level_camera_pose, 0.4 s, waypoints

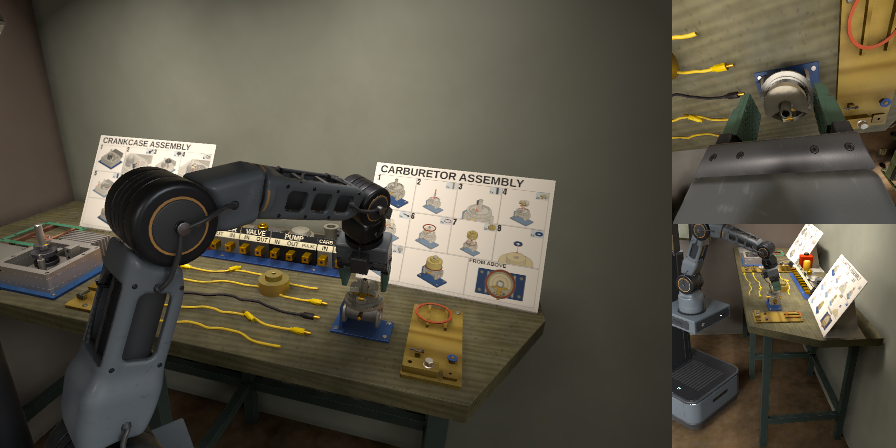R 67 401 729, 9 95 29, 96 0 -29, 66. Base. Camera 514, 1 37 93, 100 -2 0
R517600432509595529596500471066 B500500500

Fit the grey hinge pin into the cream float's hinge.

R520592429514593533587505451066
